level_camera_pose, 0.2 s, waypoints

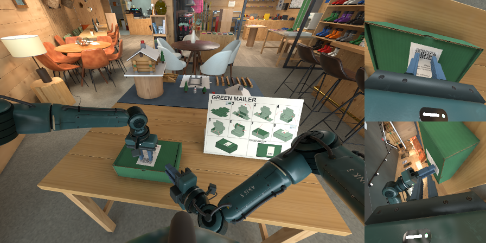R -47 443 278, -58 19 79, -3 97 -26, 12. L -152 490 368, 0 100 0, -99 0 15, 30. Base. Head 0 39. Camera 586, 0 63 78, 100 0 0
R488611320442519579497597474012 L462622342500600500401500515030 B500500500 E500500

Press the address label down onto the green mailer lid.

R488611320441519579497597475012 L461621338500600501401500514030
